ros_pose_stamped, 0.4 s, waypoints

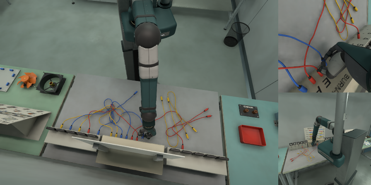R 651 -100 45, 24 -63 -74, 29 77 -57, 1, tips 18 34 107, 19 55 109, 7 45 63. Base. Camera 790 -132 943, -44 6 -90, 17 98 -1
pose: {position: {x: 0.6512, y: -0.1001, z: 0.0446}, orientation: {x: 0.099, y: 0.927, z: -0.323, w: 0.161}}
gripper: {position: 0.0013}
thumb: {thumb_x: 0.0182, thumb_y: 0.0338, thumb_z: 0.1067}
index: {index_x: 0.0190, index_y: 0.0552, index_z: 0.1085}
middle: {middle_x: 0.0065, middle_y: 0.0450, middle_z: 0.0627}
base: {forward: 0.0000, left: 0.0000, turn_left: 0.000}

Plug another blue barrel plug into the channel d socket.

pose: {position: {x: 0.6549, y: -0.1009, z: 0.0436}, orientation: {x: 0.096, y: 0.926, z: -0.325, w: 0.166}}
gripper: {position: 0.0000}
thumb: {thumb_x: 0.0188, thumb_y: 0.0472, thumb_z: 0.0988}
index: {index_x: 0.0220, index_y: 0.0394, index_z: 0.0976}
middle: {middle_x: 0.0065, middle_y: 0.0451, middle_z: 0.0626}
base: {forward: 0.0001, left: 0.0000, turn_left: 0.000}
